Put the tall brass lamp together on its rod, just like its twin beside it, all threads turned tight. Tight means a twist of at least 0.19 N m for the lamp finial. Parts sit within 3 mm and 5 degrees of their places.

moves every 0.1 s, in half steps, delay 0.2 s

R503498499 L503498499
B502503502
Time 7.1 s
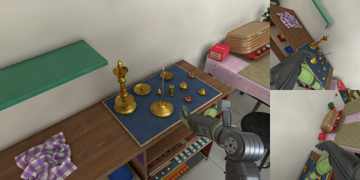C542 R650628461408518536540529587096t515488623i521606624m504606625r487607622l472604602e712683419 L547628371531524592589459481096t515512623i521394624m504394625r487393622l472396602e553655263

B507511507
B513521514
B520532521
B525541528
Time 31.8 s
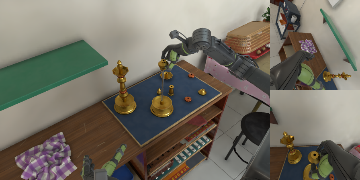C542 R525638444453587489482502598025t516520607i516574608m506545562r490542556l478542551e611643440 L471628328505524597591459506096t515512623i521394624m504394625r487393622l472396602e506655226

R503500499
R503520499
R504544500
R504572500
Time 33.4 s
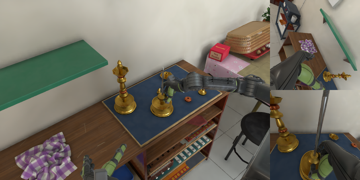C542 R525689444452587490482502598027t516518608i516575608m506545562r490542556l478542551e626666433 L472628328505524597591459506096t515512623i521394624m504394625r487393622l472396602e506655226

Rt500495504i499506505m500498507l500499502
R504498500m500499508r500499507l501498506
R515496502i500499500m500500506l500499504
R528492503m500500505r500500504
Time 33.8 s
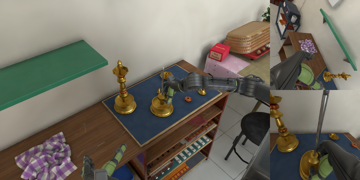C542 R525689444453587489482502598037t515512611i515583613m506543569r490540561l478540554e626666433 L471628328505524597591459506096t515512623i521394624m504394625r487393622l472396602e506655226

R545484507l500500502
R561478512500502500500t500503497i501497496r500500502l501499503
R575486516500512500500t500506499i501494499l501500502
R586498520500524500500t500502497i500498497l500500502
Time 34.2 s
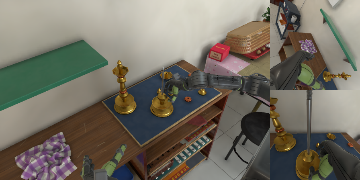C542 R533686445453587490483502598035t515512611i515581612m506543574r490540565l479539558e634663434 L471628328505524597591459506096t515512623i521394624m504394625r487393622l472396602e506655226

R592514522500532500500t500506500i500494499m500500499r500500499l500500499
R593524525503536499500t500498500i500502500m500500501r500500501l500500501e569480491
R592532526503538499500t500498499i500502499m500500501r500500501
R587538526501536498500l500500501
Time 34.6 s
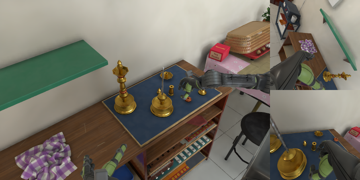C542 R552688450451587501504501600027t515518609i516576610m506543574r490540565l479539559e650660433 L472628328505524597591459506096t515512623i521394624m504394625r487393622l472396602e506655226

R572534521500530500500
R553526517500522500500
R530514509501512498500
hold
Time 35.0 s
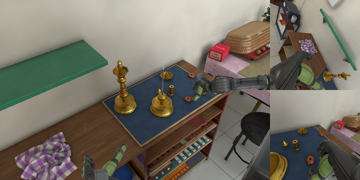C542 R568695455453587512526501596032t515515608i516579609m506543575r490540566l478539560e660657430 L472628328505524597591459506096t515512623i521394624m504394625r487393622l472396602e506655226

hold
hold
hold
hold
